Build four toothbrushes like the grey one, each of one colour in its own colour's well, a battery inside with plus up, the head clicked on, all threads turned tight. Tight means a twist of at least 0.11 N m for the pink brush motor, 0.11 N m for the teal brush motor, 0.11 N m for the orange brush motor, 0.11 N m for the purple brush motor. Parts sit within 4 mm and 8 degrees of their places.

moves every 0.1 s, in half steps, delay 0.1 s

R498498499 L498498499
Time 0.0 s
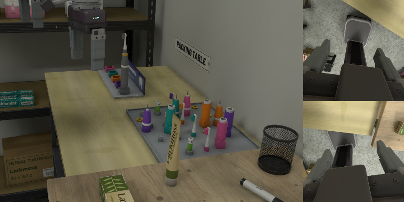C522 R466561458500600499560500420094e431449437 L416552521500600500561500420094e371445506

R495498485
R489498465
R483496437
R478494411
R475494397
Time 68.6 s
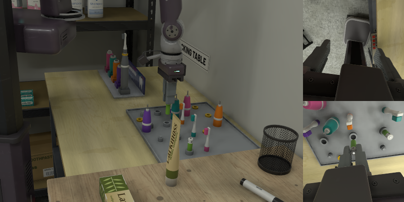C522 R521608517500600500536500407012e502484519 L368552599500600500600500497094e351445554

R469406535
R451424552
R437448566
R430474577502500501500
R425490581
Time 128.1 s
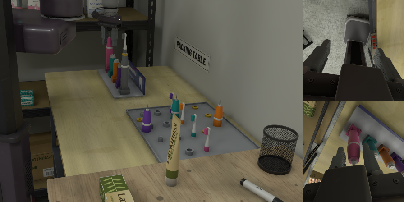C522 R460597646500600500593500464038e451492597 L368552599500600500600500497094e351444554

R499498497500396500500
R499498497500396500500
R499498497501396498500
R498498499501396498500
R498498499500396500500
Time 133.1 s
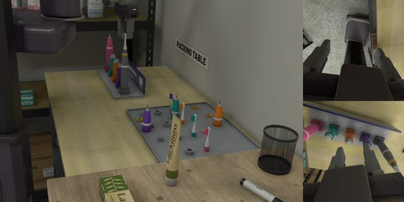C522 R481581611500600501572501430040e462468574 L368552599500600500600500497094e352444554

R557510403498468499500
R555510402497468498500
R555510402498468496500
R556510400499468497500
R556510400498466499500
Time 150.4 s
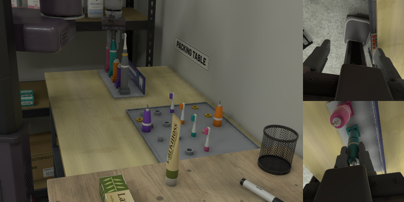C522 R466597630500600500600500509023e455484590 L368552599500600500600500497094e352444555

R499498497500612500500
R499498497500612500500
R499498497500612500500
R499498497500612500500
R499498497500612500500
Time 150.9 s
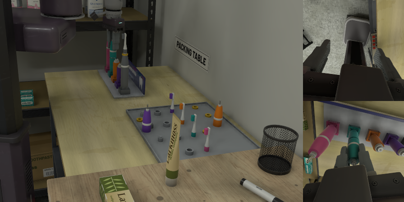C522 R466597630500600500558500419023e455484590 L368552599500600500600500497094e352444555

R498498499500612500500
R498498499500612500500
R498496499502614501500
R498496499502612501500
R498498499502610501500
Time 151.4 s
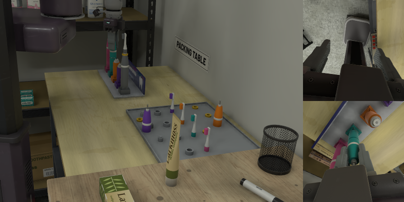C522 R466597630500600499468500405023e455484590 L368552599500600500600500497094e352444555

R498498499502612501500
R498498499502612501500
R498498499500612500500
R498498499500598500500
R498498499500556500500
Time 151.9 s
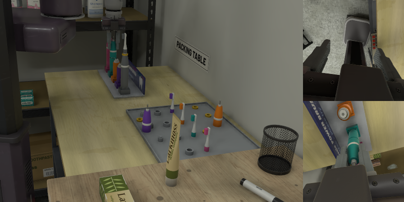C522 R466597630500600499401500488023e455484590 L368552599500600500600500497094e352444555

R498496499502518501500
hold
hold
R498498499500500500515
hold
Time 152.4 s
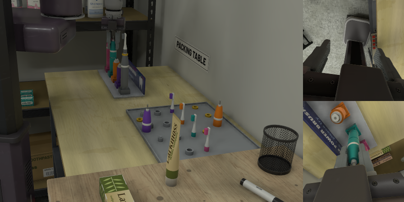C522 R466597630500600500400500504023e455484590 L368552599500600500600500497094e352444555

hold
R499498497502472501500
R499498497502426501500
R499498497501398498500
R499498497501390498500
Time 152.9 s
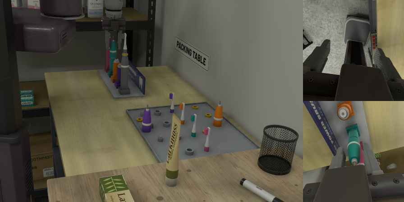C522 R466597630500600500402500479038e455484590 L368552599500600500600500497094e352444555

R499498497500388500500
R498498499500388500500
R498498499501388498500
R499498497501388498500
R498498496500388500500
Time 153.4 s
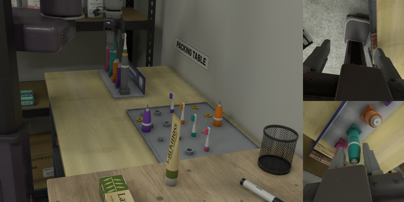C522 R466597630500600500478500402038e455484590 L368552599500600500600500497094e352444555

R499498497500388500500
R498498499500388500500
R498498499501388498500
R499498497501388498500
R499498497500388500500
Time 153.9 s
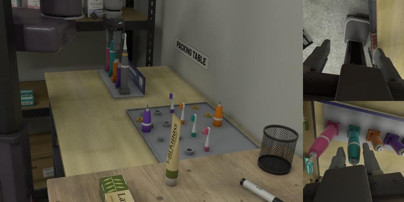C522 R465597630500600500573500432038e455484590 L368552599500600500600500497094e352444555

R499498497500388500500
R498498499501388498500
R498498499501388498500
R499498497501388498500
R499498497500388500500
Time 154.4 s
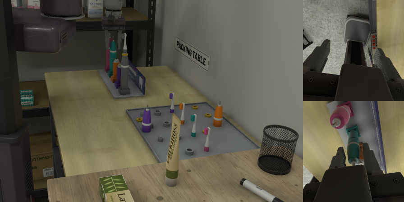C522 R465597630500600500596500529038e455484590 L368552599500600500600500497094e352444555

R499498497500388500500
R498498499501388498500
R498498499501388498500
R499498497501388498500
R499498497501388498500
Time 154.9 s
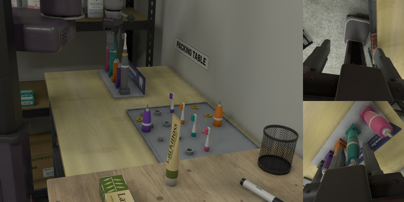C522 R465597630500600500533500594038e455484590 L368552599500600500600500497094e352444555

R499498497501388498500
R498498499500388500500
R498498499500388500500
R499498497501388498500
R499498497501418498500
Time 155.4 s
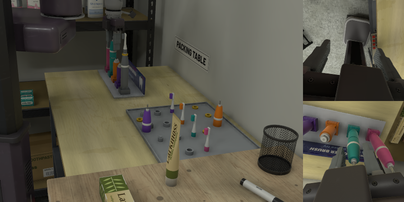C522 R466597630500600499435500576038e455484590 L368552599500600500600500497094e352444555

R498498499500462500500
hold
R499498497500500500462
hold
hold
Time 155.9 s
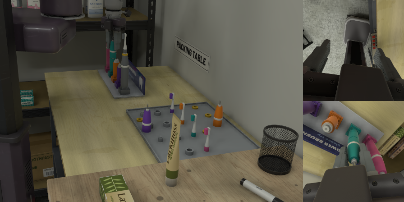C522 R466597630500600499412500547024e455484590 L368552599500600500600500497094e352444555

hold
hold
R498498499502528501500
R498498499502574501500
R498498499500604500500
R498498499500612500500
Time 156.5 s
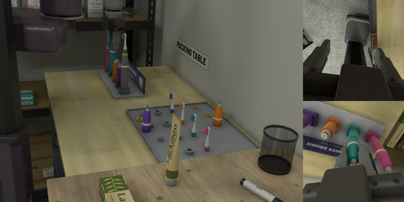C522 R466597630500600500434500575023e455484590 L368552599500600500600500497094e352444555

R498498499502610501500
R498498499502612501500
R498498499502612501500
R498498499502612501500
R498498499502612501500
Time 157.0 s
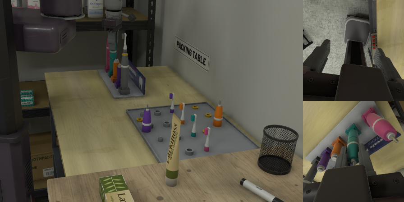C522 R466597629500600500531500595023e455484590 L368552599500600500600500497094e352444555

R500498500500612500500
R500498500500612500500
R498498499502612501500
R498498499502612501500
R500498500502612501500
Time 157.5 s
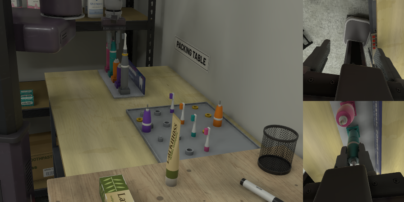C522 R465597630500600500598500521023e455484590 L368552599500600500600500497094e352444555

R500498500500612500500
R498498499500612500500
R499498497500612500500
R499498497500614500500e500502496
R499498497500614500500
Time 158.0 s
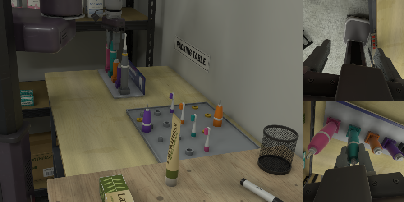C522 R466597630500600499568500427023e455484590 L368552599500600500600500497094e352444555

R499496497500612500500
R498498499500612500500
R498498499500612500500
R498498499502612501500
R499498497502612501500
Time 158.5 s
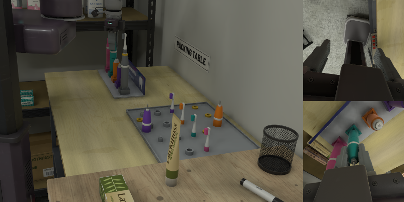C522 R466597630500600499470499404023e455485590 L368552599500600500600500497094e351445554

R498498499500612500500
R498498499500612500500
R498498499500612500500
R498496499502612501500
R498496499502584501500
